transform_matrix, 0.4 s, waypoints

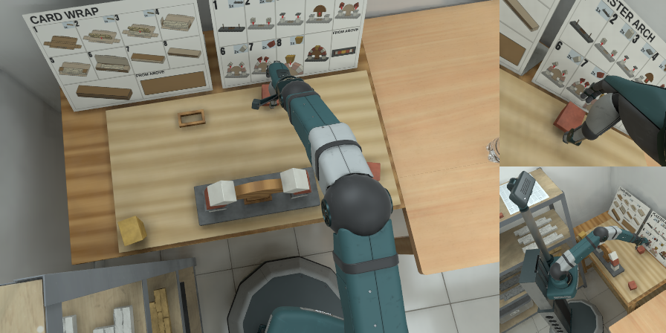R 658 388 88, -5 11 -99, 93 38 0, 77, tips 15 0 124, 21 93 126, 4 93 126. Base. Camera 216 297 1087, 21 7 -98, 35 -94 1
matrix: -0.373 0.927 -0.049 0.658 0.920 0.376 0.110 0.388 0.121 -0.004 -0.993 0.088; gripper: 0.077; thumb: 0.015 0.000 0.124; index: 0.021 0.093 0.126; middle: 0.004 0.093 0.126
base: 0.000 0.000 0.000

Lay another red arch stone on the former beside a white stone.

matrix: -0.373 0.927 -0.042 0.659 0.920 0.375 0.114 0.388 0.122 0.004 -0.993 0.081; gripper: 0.076; thumb: 0.015 0.003 0.124; index: 0.021 0.092 0.126; middle: 0.004 0.091 0.126
